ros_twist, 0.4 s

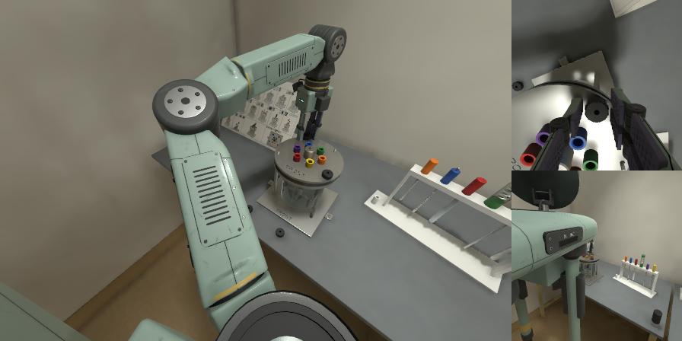R 774 72 1005, 0 0 -100, 77 -64 0, 33. Base. Head 22 45. Camera 232 30 1351, 66 26 -70, 37 -93 0

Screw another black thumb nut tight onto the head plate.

twist: {linear: {x: 0.000, y: 0.000, z: -0.001}, angular: {x: -0.01, y: 0.00, z: 2.09}}
gripper: {position: 0.033}
cmd_vel: {linear: {x: 0.000, y: 0.000}, angular: {z: 0.000}}
head: {pan: 0.00, tilt: 0.00}
